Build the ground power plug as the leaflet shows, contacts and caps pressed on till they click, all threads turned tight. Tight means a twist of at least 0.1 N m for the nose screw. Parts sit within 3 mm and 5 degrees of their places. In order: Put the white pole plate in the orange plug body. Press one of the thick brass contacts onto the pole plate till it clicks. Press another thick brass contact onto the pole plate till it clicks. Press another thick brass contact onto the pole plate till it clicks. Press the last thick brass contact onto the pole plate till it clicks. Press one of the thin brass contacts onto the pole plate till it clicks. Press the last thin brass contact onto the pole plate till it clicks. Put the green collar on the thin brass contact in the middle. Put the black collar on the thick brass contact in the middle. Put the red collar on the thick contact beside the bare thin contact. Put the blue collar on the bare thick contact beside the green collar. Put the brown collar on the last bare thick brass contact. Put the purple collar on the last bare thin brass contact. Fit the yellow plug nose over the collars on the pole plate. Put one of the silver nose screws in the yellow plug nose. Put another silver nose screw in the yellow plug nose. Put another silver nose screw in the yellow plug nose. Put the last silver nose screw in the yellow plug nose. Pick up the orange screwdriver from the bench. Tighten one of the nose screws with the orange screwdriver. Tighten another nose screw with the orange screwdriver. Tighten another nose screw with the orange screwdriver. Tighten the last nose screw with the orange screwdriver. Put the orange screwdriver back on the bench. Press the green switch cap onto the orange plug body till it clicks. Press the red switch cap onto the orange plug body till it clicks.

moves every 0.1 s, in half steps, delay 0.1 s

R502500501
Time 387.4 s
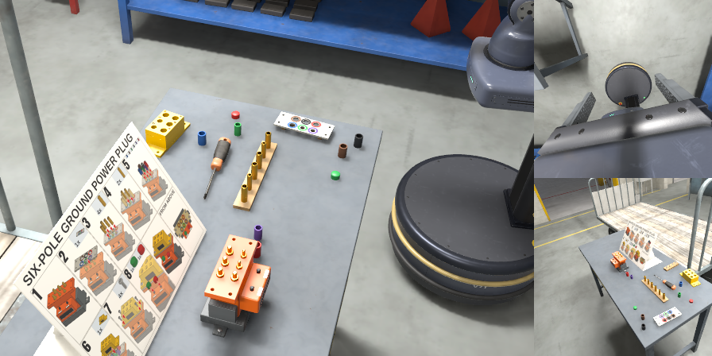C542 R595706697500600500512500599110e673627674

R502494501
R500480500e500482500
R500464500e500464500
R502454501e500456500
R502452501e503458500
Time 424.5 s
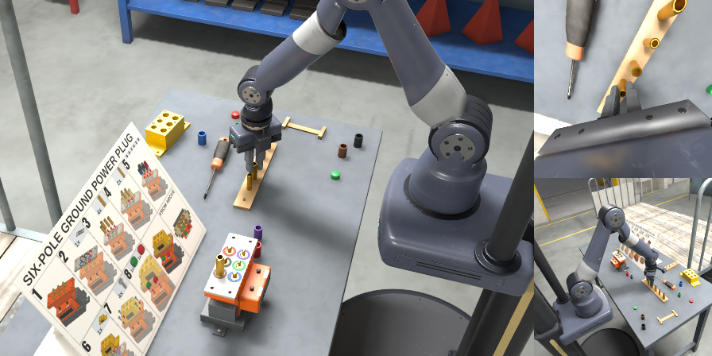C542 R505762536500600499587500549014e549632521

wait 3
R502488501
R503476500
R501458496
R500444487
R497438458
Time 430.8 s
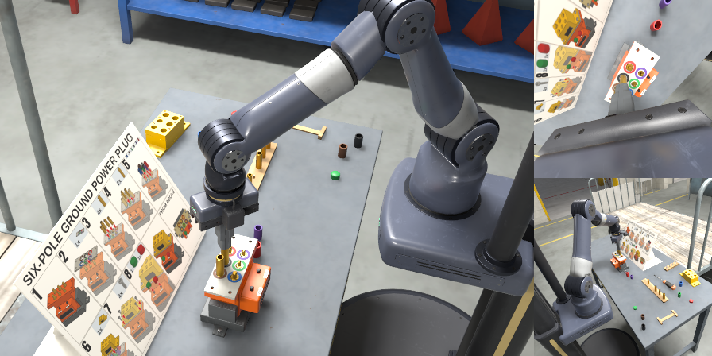C542 R492731448500600500587500549000e557628479

R502534501
R502536501
hold
hold
R502522501
R503508502
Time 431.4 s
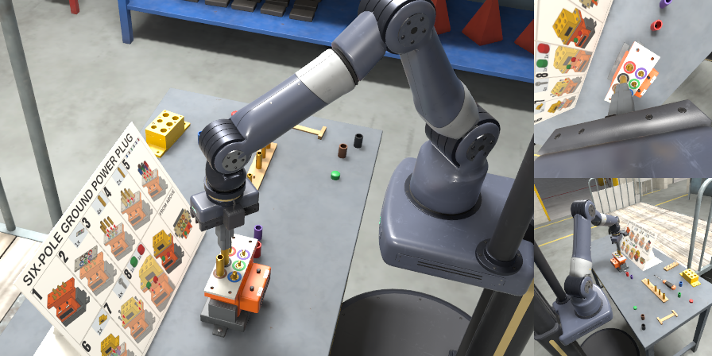C542 R492731448500600500587500549000e557628479

R503492502
R503476502
R503466510
R506470525500500500531
R510490553
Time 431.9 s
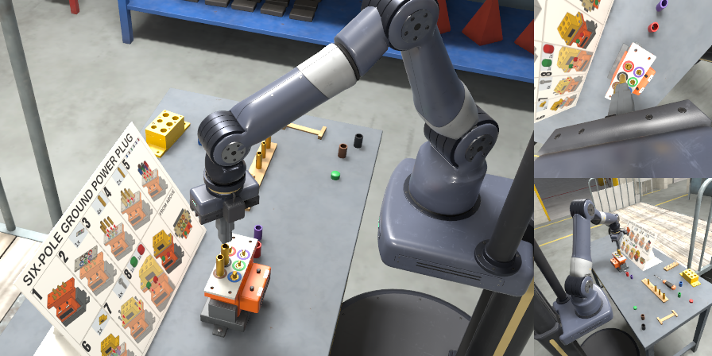C542 R492726449501600500587499549000e559627480

R511510578
R514522595
R516526602
R516524602
R518524603
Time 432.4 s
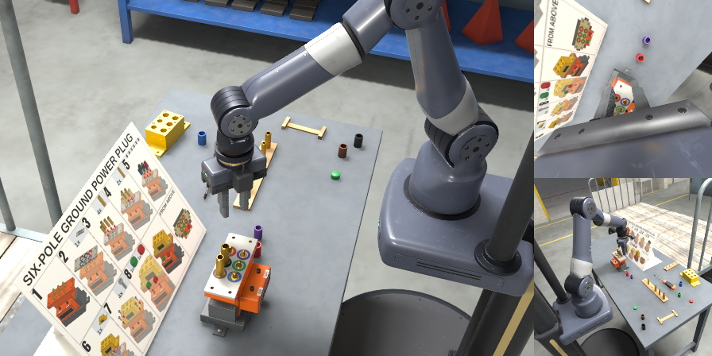C542 R496730472501600500587499549031e562623489

R516524602
R515526604
R516526602
R516524602
R516524602
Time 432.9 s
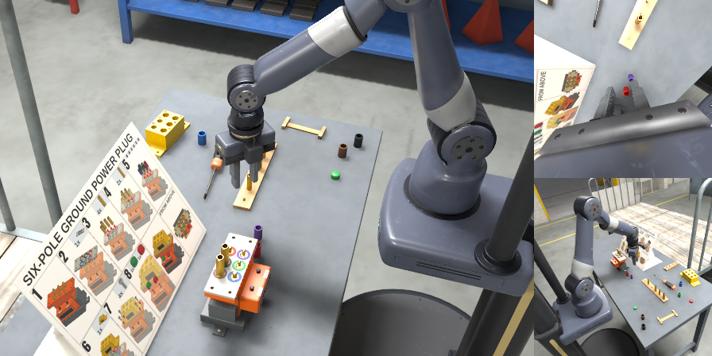C542 R500737497501600500587499549031e562621500

R516524602
R518526603
R516526602
R516524602
R515524601
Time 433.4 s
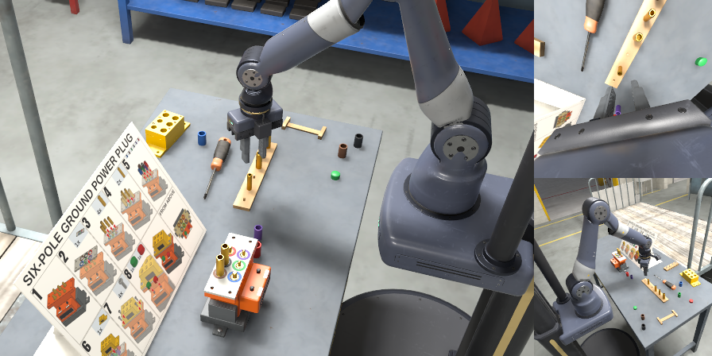C542 R504744525501600500587499549031e560623513

R512524587
R511526568
R507524540
R504522515
R500514503
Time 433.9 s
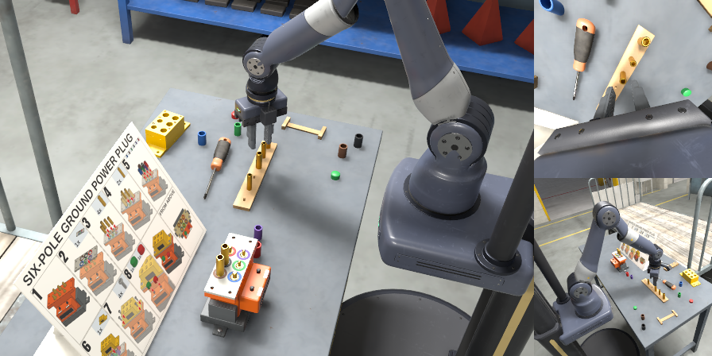C542 R508751545501600500587499549031e557627524

R501504498499500502500
hold
hold
hold
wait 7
R501510498
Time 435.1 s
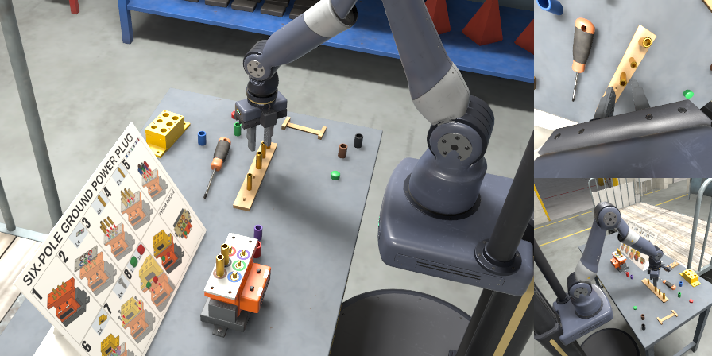C542 R508753545500600499587500549031e556628524

R503522500
R502534501
R502540501
R502532501
R502520501
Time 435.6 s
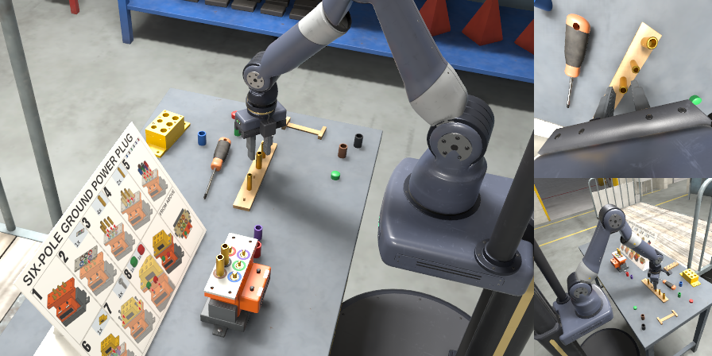C542 R508760545501600499587500549031e552631526

R502508501
hold
hold
R501498498500500500476
hold
hold
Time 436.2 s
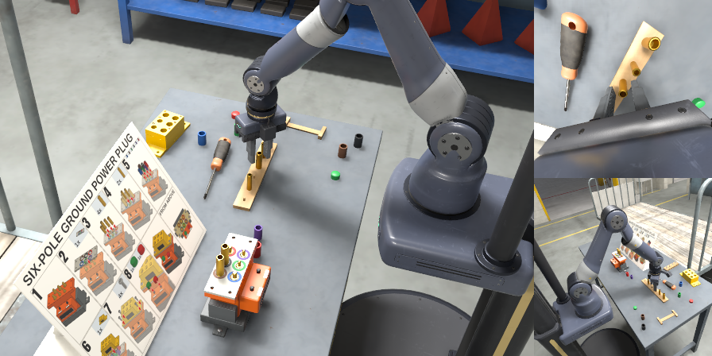C542 R508762545500600499587500549029e551633527

R502500501
hold
hold
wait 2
R502490501
R503478500
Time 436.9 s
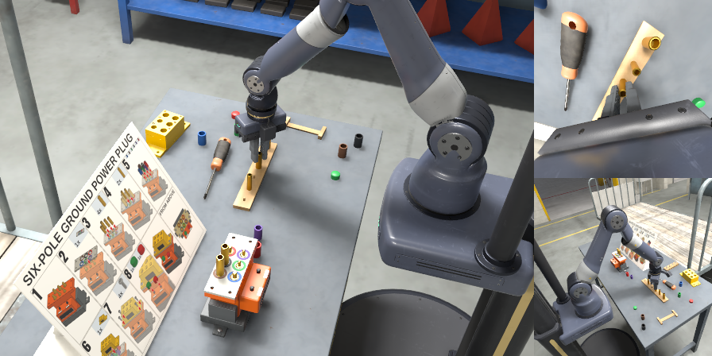C542 R508762545500600499587500549014e551633527

R502462497
R500452490
R496450465
R492454437
R491458418
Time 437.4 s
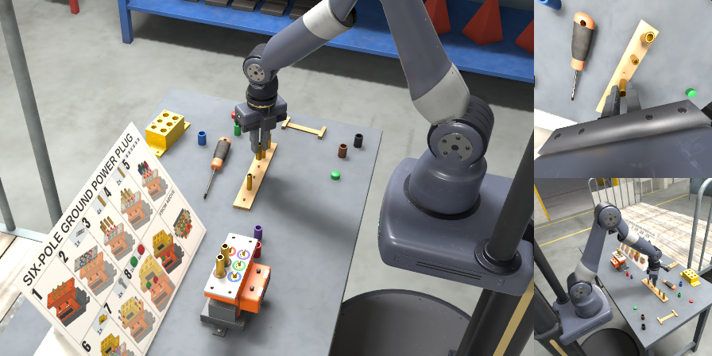C542 R507752542500600499587500549014e556627522

R490460407500500500500
R488464403
R489468402
R489470402
R487472400
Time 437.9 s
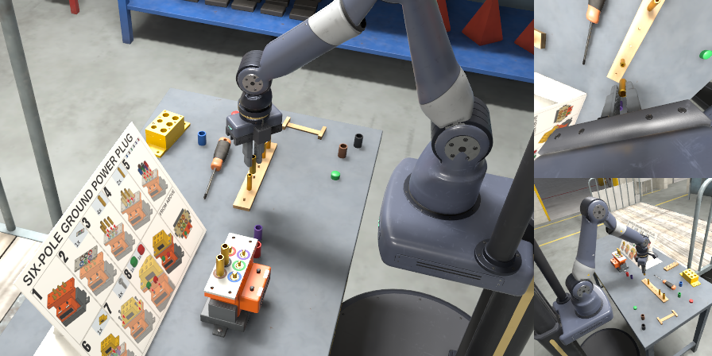C542 R504742517501600500587499549014e561622509

R487474400
R489476402
R487474400
R487474400
R487474400
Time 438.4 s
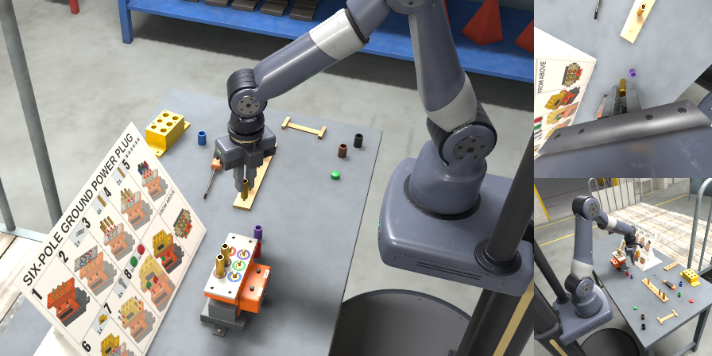C542 R500736492500600500587500549014e563621497

R489474402
R489474402
R488476409
R491482426
R495492444
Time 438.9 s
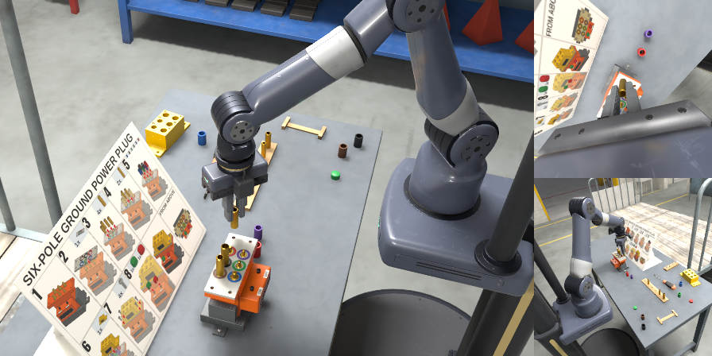C542 R495728463500600500587499549014e562623487

R497506468
R498516489
R500512500
R502502501500500500500
hold
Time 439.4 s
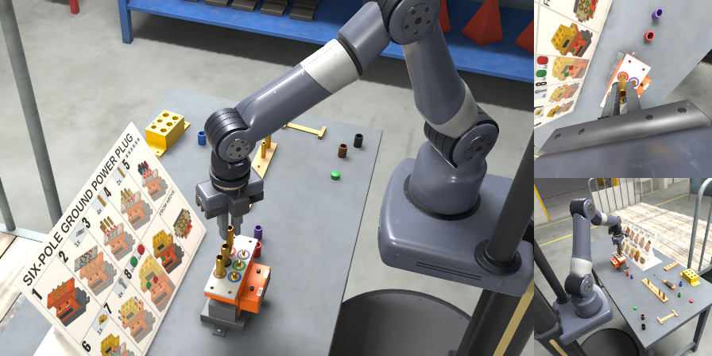C542 R494730454500600500587500549014e559626483

hold
hold
hold
R502498504
hold
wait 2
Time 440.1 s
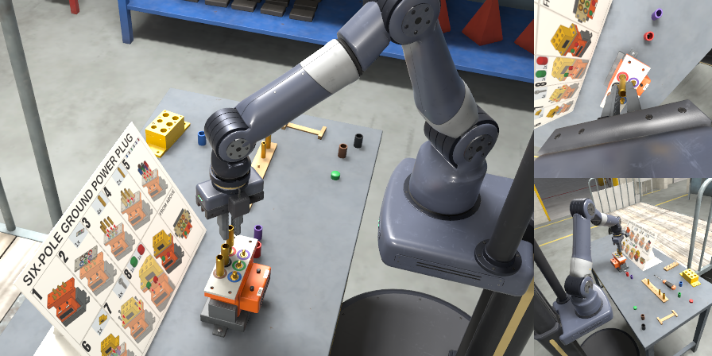C542 R494730454501600500587499549014e559626483

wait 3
R502508504
R502520504
R500522503
R502518501
R503512502
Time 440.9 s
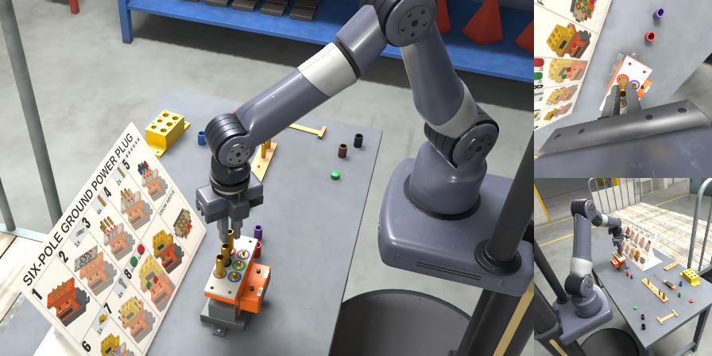C542 R494733454501600500587499549014e558627482

hold
hold
hold
R502498501500500500510
hold
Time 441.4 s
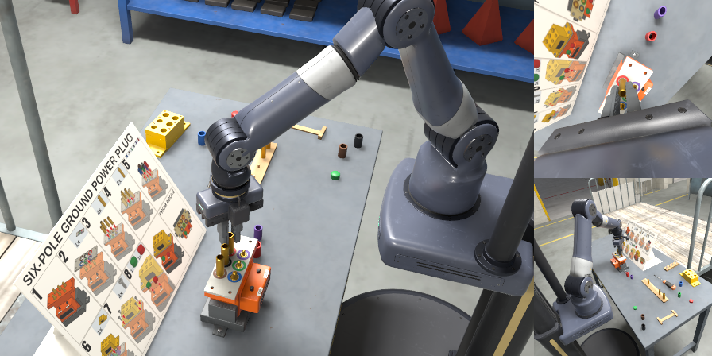C542 R494735455500600500587500549014e557627482

hold
hold
R502492501
R502482501
R502474501
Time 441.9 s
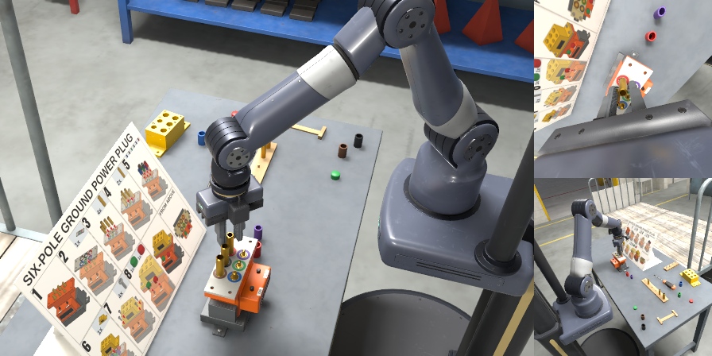C542 R494734454501600500587500549024e557627482

R503476502
R503484502
R500492503
hold
hold
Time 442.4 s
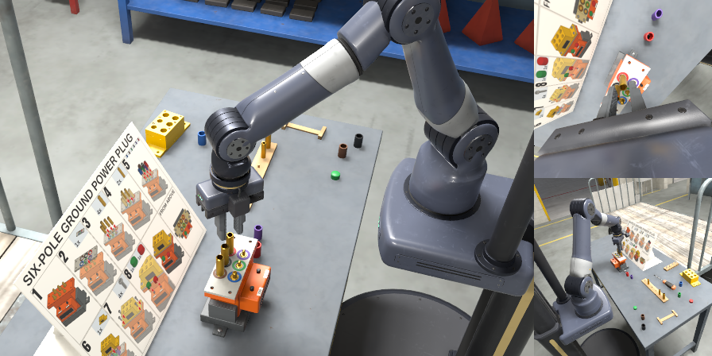C542 R494730455501600500587500549024e559626483

R502498501500500500477
hold
hold
hold
hold
hold
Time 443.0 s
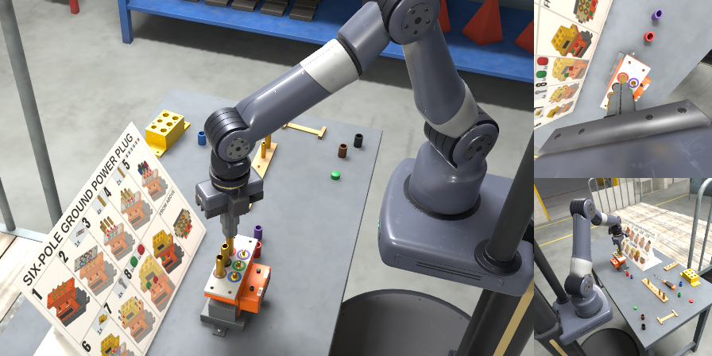C542 R494730455501600500587499549000e559626483

R503502502
R503510502
R500516503
R500520503
R500528503
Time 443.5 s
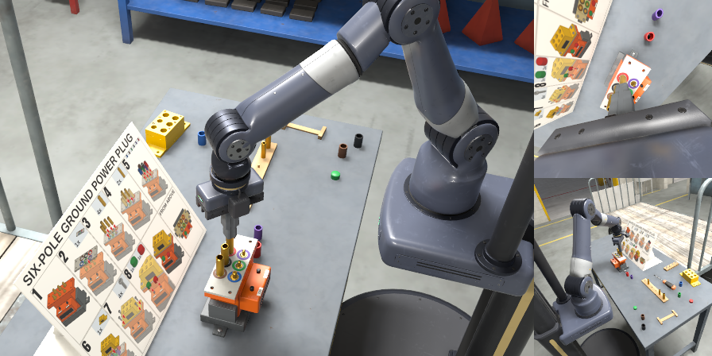C542 R494731455500600500587500549000e559626483

R500534503
R500536503
hold
hold
R500522503
R500508503
